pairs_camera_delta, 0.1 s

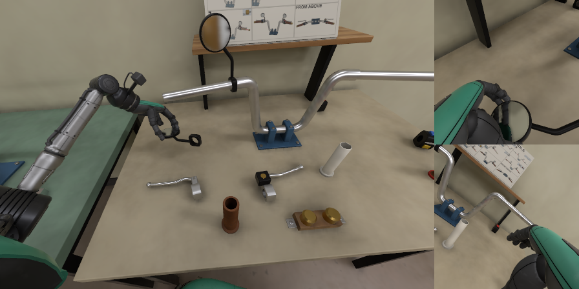R 494 72 238, -1 29 96, -11 -95 29, 96, tips 15 -12 123, 21 106 124, 4 106 125, -13 107 122, -28 104 102. L -175 -47 569, 41 84 35, -31 49 -82, 69, tips 15 -6 125, 24 -89 126, 6 -89 125, -10 -43 56, -22 -42 51. Base. Head 14 34. Camera 459, -5 -70 -71

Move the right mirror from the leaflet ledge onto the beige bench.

R: position x=+0 y=+0 z=+0 | L: position x=+2 y=+46 z=-50 rotation rx=-5.6 ry=+7.6 rz=+4.1 grip=-15 thumb thumb_x=+2 thumb_y=-33 thumb_z=-4 index index_x=-1 index_y=+17 index_z=-1 middle middle_x=+0 middle_y=+18 middle_z=-2 ring ring_x=+0 ring_y=+0 ring_z=+0 little little_x=+0 little_y=+0 little_z=+0 | base forward=+0 left=+0 turn_left=+0.0
